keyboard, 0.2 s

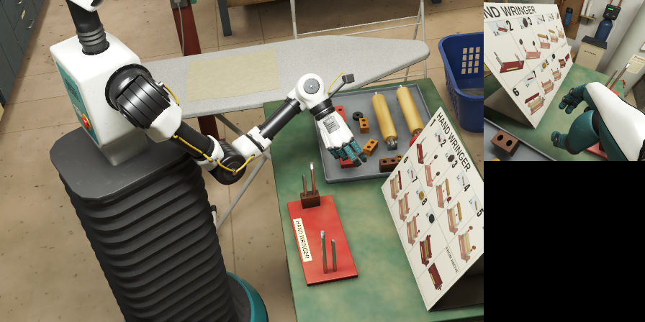R 159 1154 1271, 43 90 -2, 14 -8 -99, 40, tips 15 19 124, 24 75 125, 6 75 125, -10 40 66, -22 39 59. Base. Camera 1291, -9 66 74, 99 14 0

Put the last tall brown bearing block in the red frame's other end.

> d31 f26 w30 i3 e2 l3
